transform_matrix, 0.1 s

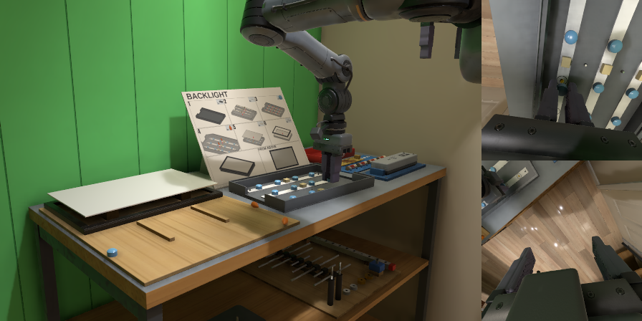R 318 -55 369, 0 0 -100, 0 -100 0, 94. L 453 157 44, 0 0 -100, 94 34 0, 17. Base. Camera -516 736 342, 93 -31 -22, -31 -95 0
right matrix: 1.000 0.001 0.000 0.318 0.001 -1.000 -0.001 -0.055 0.000 0.001 -1.000 0.369; gripper: 0.094
left matrix: -0.345 0.939 0.002 0.453 0.939 0.345 -0.003 0.157 -0.003 0.001 -1.000 0.044; gripper: 0.017
base: 0.000 0.000 0.000

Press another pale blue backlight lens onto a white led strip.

right matrix: 1.000 0.001 0.000 0.318 0.001 -1.000 0.000 -0.055 0.000 0.000 -1.000 0.369
left matrix: -0.344 0.939 0.001 0.453 0.939 0.344 -0.002 0.158 -0.002 0.001 -1.000 0.041; gripper: 0.000
